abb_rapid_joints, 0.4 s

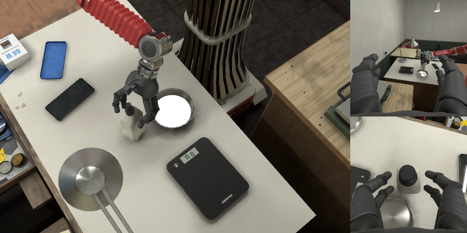R joints -40 62 22 120 -153 82 2, 302 -614 120, 18 -52 -84, -94 -33 0, 71, tips 18 -44 147, 18 43 147, -18 43 147, -18 -43 147. L joints 41 37 -11 118 -70 64 -118, 452 96 539, 15 -99 -7, -99 -15 0, 126, tips 18 74 147, 18 -74 147, -18 -74 147, -18 74 147. Torso joints 537. Camera 742 -791 1063, -34 26 -90, 59 81 1
T_ROB_R: MoveAbsJ [-39.5,61.7,21.6,119.8,-153.0,82.5,1.9], vmax, fine, tool0;
T_ROB_R: g_MoveTo 71.1;
T_ROB_R: Set_thumb [18.4,-43.8,147.1];
T_ROB_R: Set_index [18.4,43.3,146.8];
T_ROB_R: Set_middle [-18.4,43.3,146.8];
T_ROB_R: Set_ring [-18.4,-43.3,146.8];
T_ROB_L: MoveAbsJ [41.0,37.5,-11.2,118.1,-69.6,64.2,-117.8], vmax, fine, tool0;
T_ROB_L: g_MoveTo 126.1;
T_ROB_L: Set_thumb [18.4,74.0,146.6];
T_ROB_L: Set_index [18.4,-74.1,146.5];
T_ROB_L: Set_middle [-18.4,-74.1,146.5];
T_ROB_L: Set_ring [-18.4,74.1,146.5];
Set_torso [536.8];

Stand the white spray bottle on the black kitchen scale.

T_ROB_R: MoveAbsJ [-39.2,61.6,20.9,118.6,-153.4,81.1,1.7], vmax, fine, tool0;
T_ROB_R: g_MoveTo 71.2;
T_ROB_R: Set_thumb [18.4,-43.9,147.1];
T_ROB_R: Set_index [18.4,43.3,147.0];
T_ROB_R: Set_middle [-18.4,43.3,147.0];
T_ROB_R: Set_ring [-18.4,-43.4,147.0];
T_ROB_L: MoveAbsJ [41.0,37.5,-11.2,118.1,-69.5,64.2,-117.9], vmax, fine, tool0;
